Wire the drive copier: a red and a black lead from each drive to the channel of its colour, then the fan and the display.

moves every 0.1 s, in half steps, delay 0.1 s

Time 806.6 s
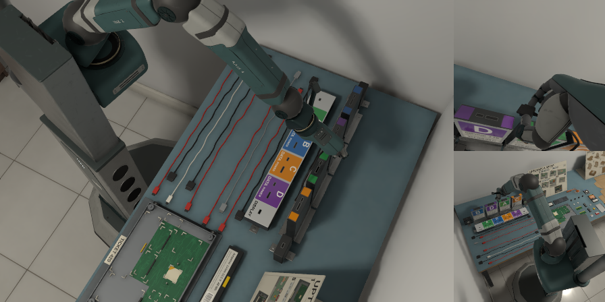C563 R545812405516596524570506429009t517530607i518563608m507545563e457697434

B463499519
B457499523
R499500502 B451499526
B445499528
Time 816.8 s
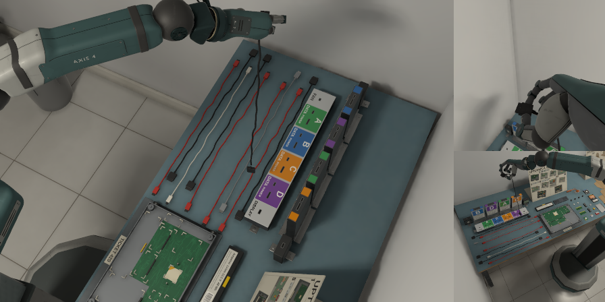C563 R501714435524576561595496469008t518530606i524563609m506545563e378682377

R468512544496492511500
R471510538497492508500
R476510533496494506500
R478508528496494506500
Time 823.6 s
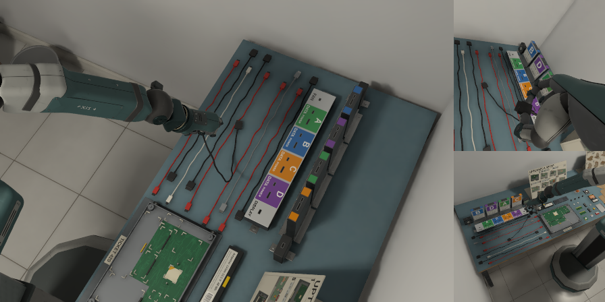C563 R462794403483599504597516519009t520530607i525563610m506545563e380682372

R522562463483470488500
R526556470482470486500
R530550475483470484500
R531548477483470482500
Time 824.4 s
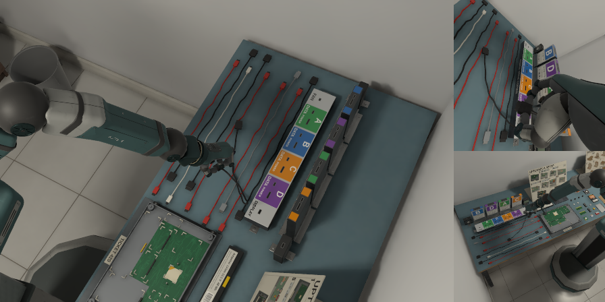C563 R475817391510596475583506556009t520530607i525563610m506545563e394698371

R546536489482474480500
R547534491480474481500
R548532495480474481500
R549530497479474479500
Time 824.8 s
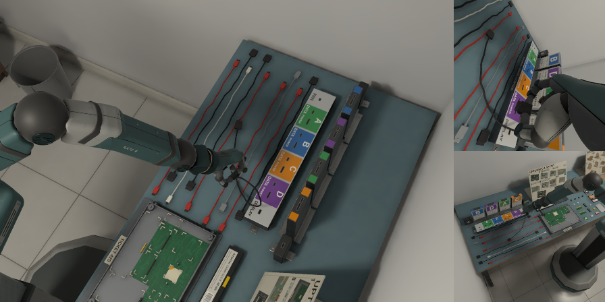C563 R486825388528590465571505570009t520530607i525563610m506545563e399707372

R549530497479476479500
R547530496479476479500
R544530495477478480500
R542530496477478480500
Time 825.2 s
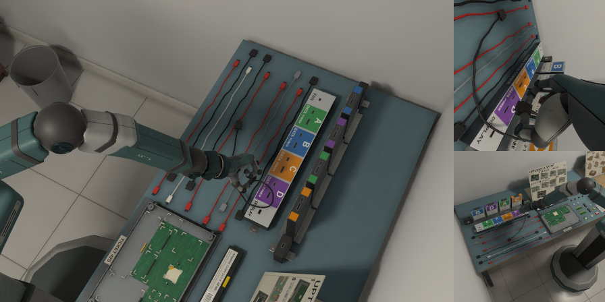C563 R497831387548578459558507581009t520530607i525563610m506545563e404718372

R542532496477478480500
R538536496477480480500
R525540497484486485500
R511540499492494493500
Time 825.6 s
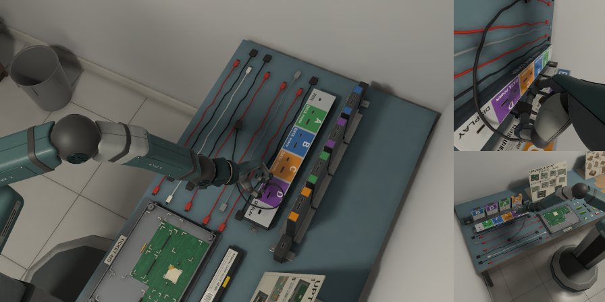C563 R506838386564563455547514587009t520530607i525563610m506545563e407731372

R502524499496498497500
R500508500
hold
hold
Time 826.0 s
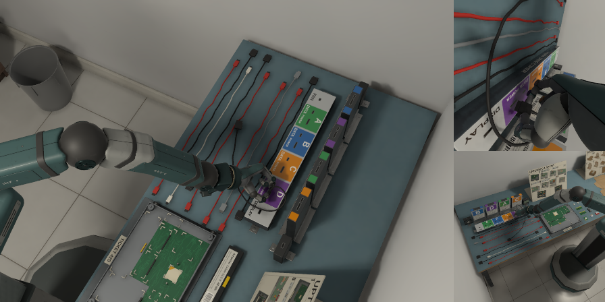C563 R507842386566560455546515588009t520530607i525563610m506545563e407734372

R498502501500498491500
R499502498500498480500
R499504498501498478500
R501502497502498477500
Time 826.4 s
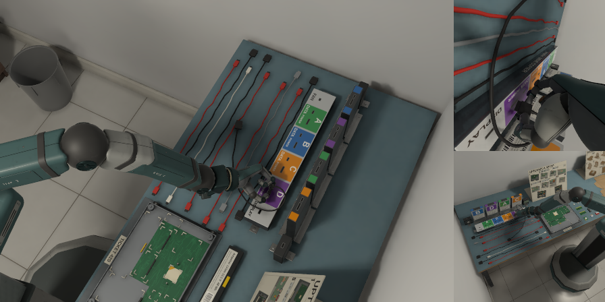C563 R507842386572553456546510588009t520530607i525563610m506545563e408736372

R499502498502498477500
R499502498501498478500
hold
hold
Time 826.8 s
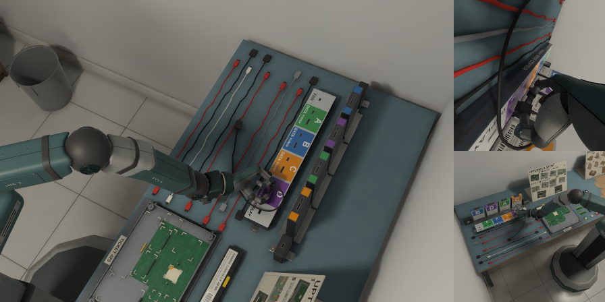C563 R507842385579543457546503589009t520530607i525563610m506545563e408740372

R502498499499500498500
R500500500
hold
hold
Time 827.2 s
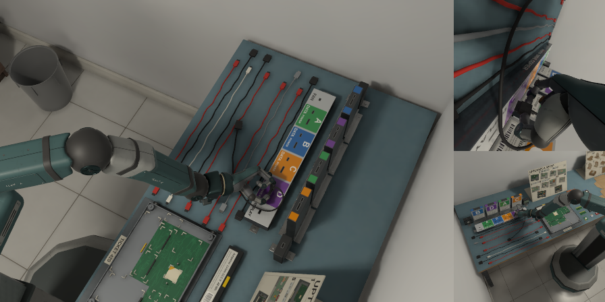C563 R508842385580542457546503589009t520530607i525563610m506545563e408741372

R500502500
R503504501498500501500
R503504501
R500504500
R496504502
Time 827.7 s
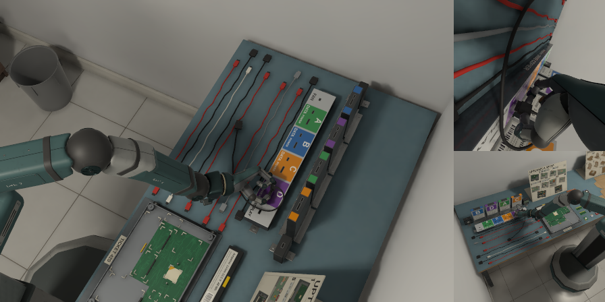C563 R508843385580542457546504589009t520530607i525563610m506545563e408741372

R495504503501500502500
R495502503
R495502503
R498504501
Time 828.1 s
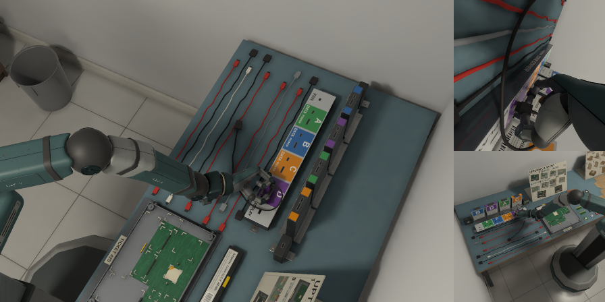C563 R507843386580543457546504589009t520530607i525563610m506545563e408741372

R502504499
R504500498
R504500498
R503500501
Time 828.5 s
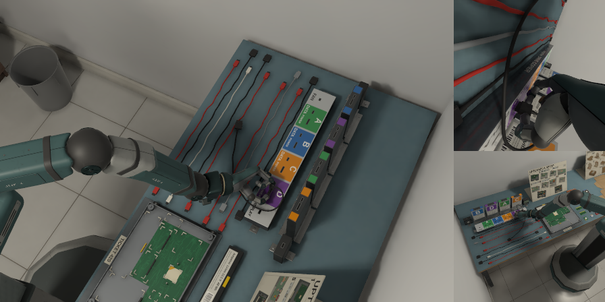C563 R507843386579543457546504589009t520530607i525563610m506545563e408742372

hold
R499502503
hold
R501502502
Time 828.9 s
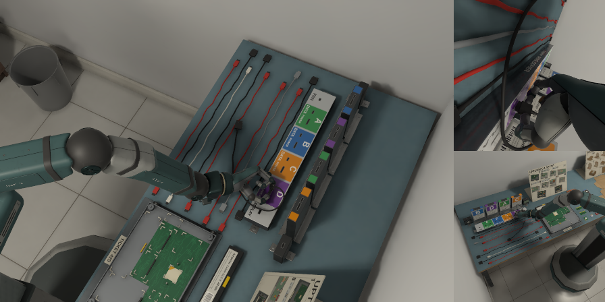C563 R507843386580543457546504589009t519530607i525563610m506545563e408741372

R501502502
hold
hold
R502502504
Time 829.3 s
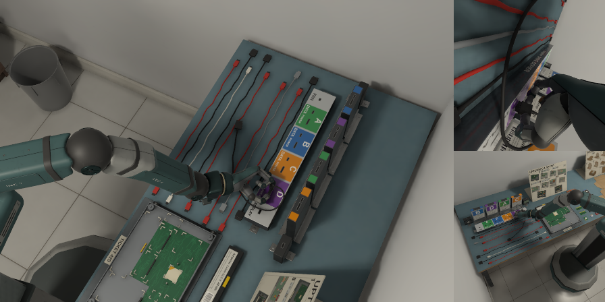C563 R507843386580543457546504589009t519530607i525563610m506545563e408742372

R504504503
R504504505503500501500
R503502505
R501502506497498495500
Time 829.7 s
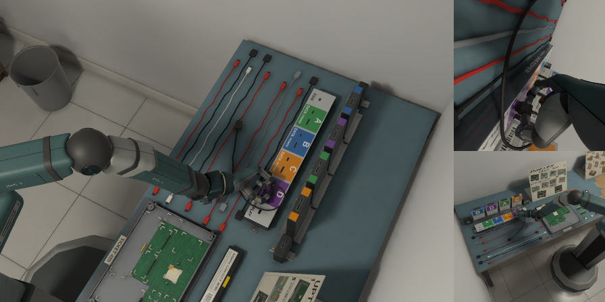C563 R508843386579544457546503589008t519530607i525562610m506545563e408742373

R501504506494496487500
R500504504499498485500
R499504503507500486500
R502504499515504495500
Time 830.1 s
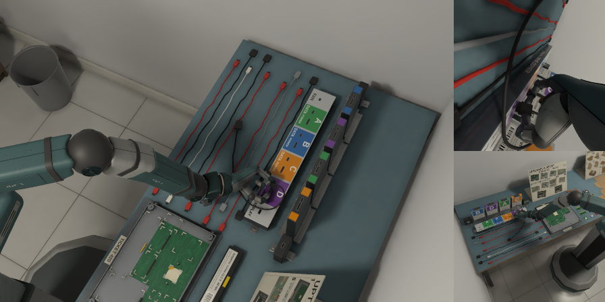C563 R507843386583537458545501589008t518530607i525562609m506545563e408745373

R503504496520506500500
R500506500507502492500t505516492i497482489
R495508504491496482500
R497506504494498483500
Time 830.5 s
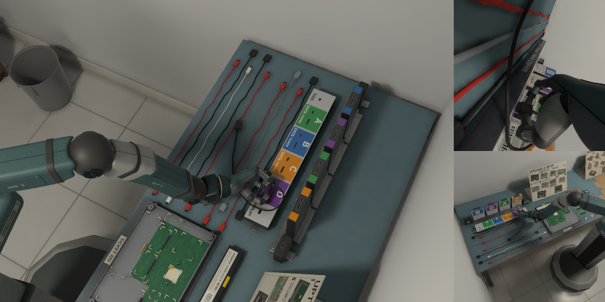C563 R507844386584536459547493588008t518530607i519562609m506545563e408748373

R499504498505502491500i503486492
R499502498508502498500
hold
Rt500516491
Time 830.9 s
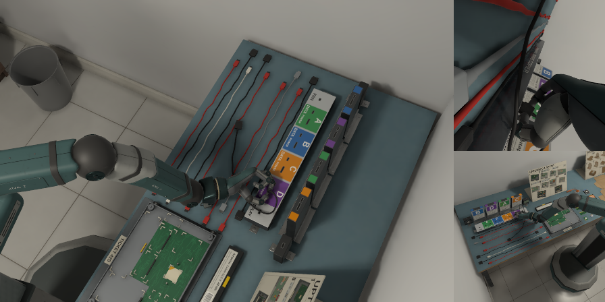C563 R507844386586532459546489588008t522530607i518561608m506545563e408749373

hold
hold
R502498499
R502494499t499516491i503485492
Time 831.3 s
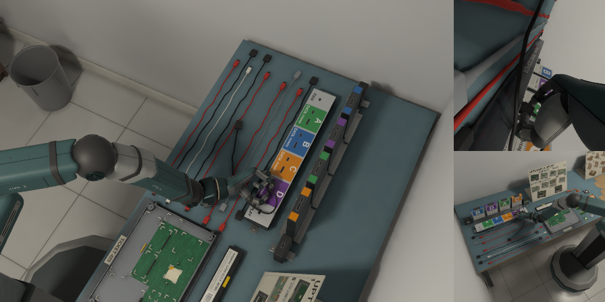C563 R507844386586532459546489588008t521530607i518561608m506545563e408749373

R499490498
R499488498
hold
hold
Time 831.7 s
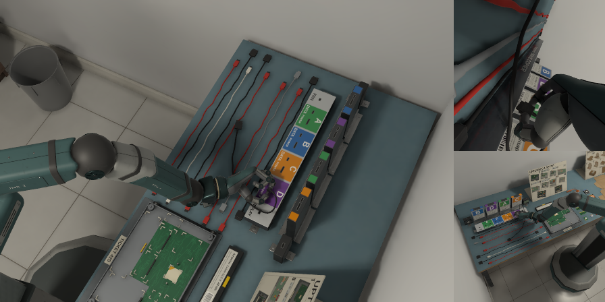C563 R507842386586532459546489588008t521530607i518562608m506545563e408747373

Rt498515492
hold
R500496500
R500482500
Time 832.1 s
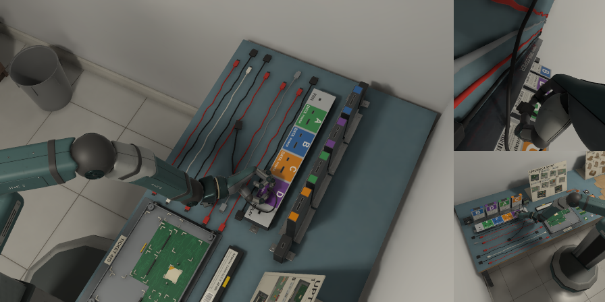C563 R507842386586532459546489588008t519530607i518562608m506545563e408747373

R501466497
R505448487509504505500
R509434472518508509500
R510424460525512515500t499515491
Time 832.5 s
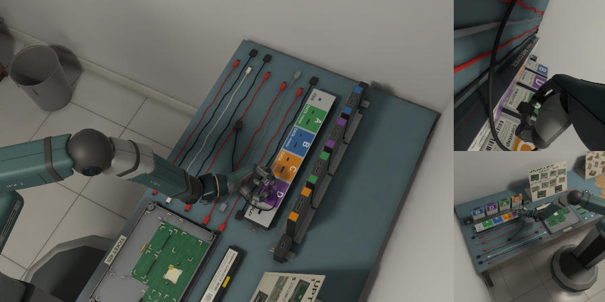C563 R507834384584535459548486586008t519530607i518562608m506545563e408736371

R507424455527516516500
R507430455530516517500
R506440462530516517500
R509452467530516517500
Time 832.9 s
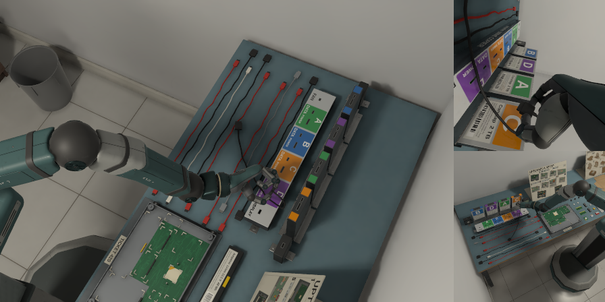C563 R509819376574553459560475577008t518531607i518562608m506545563e405720366

R510462475530516517500
R514472482530516517500
R518478487531516514500
R520484491531516514500t499515491i503484491
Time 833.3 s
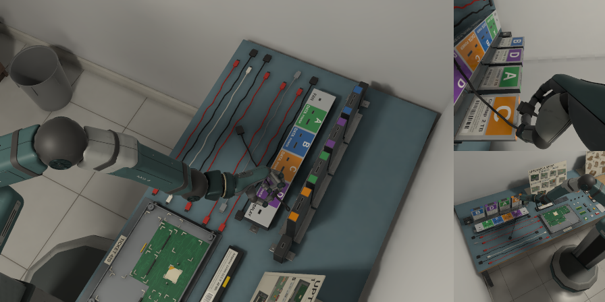C563 R511812371562570465571468562008t518531607i518562608m506545563e404713363

R520486495531516514500
R519486498529516515500
R519484498529518515500
R518482496531518514500
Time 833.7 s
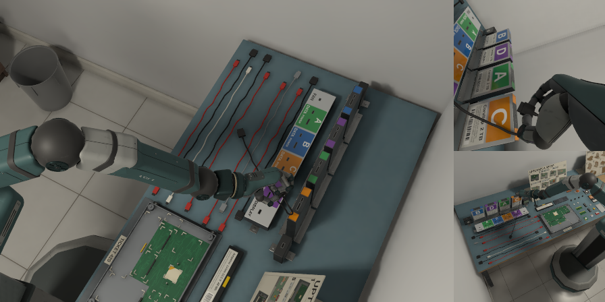C563 R514810370550583476581464545008t516531606i518562608m506545563e403713362

R518482496529520515500
R515480495528520513500
R515478495528520513500
R515476495528520513500
